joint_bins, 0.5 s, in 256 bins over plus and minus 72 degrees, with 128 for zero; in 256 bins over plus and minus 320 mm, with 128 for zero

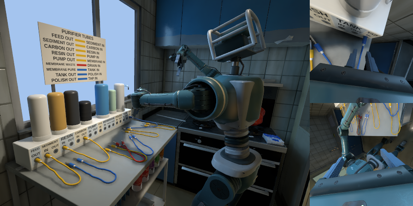R joints 104 25 -58 64 -48 107 -145, 451 -70 437, -32 65 -69, 35 -60 -72, 110. L joints 81 22 -83 65 62 -69 76, 672 132 80, 46 -2 -89, 44 -86 25, 26. Torso joints 460. Base. Camera -293 778 431, 74 -64 -22, -65 -76 4

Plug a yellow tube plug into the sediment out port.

128 128 128 128 128 128 128 255 128 119 116 158 114 89 174 61 128 128 128 128
